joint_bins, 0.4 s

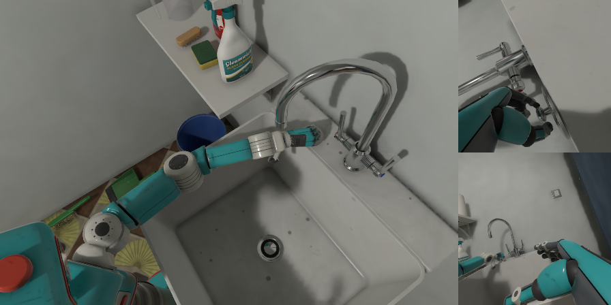R joints 24 30 13 122 -70 62 -154, 324 -104 388, -18 98 -11, 89 21 40, 63, tips 10 -8 81, 14 69 82, 3 70 83, -8 70 80, -19 69 68. L joints 85 62 -61 43 44 -22 -34, 484 523 333, 31 84 -45, -95 25 -19, 13, tips 10 -14 82, 10 -47 83, 4 -29 49, -7 -26 43, -14 -26 39. Torso joints 199. Camera 444 70 1006, -22 46 -86, 97 21 -13

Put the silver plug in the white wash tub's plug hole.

128 128 128 128 128 128 128 255 128 128 128 128 128 128 128 128 128 128 128 128 128 128 128 130 127 127 126 134 128 122 0 128 125 128 128 132 127 128 128 128 128 128 128 128 128 128 128
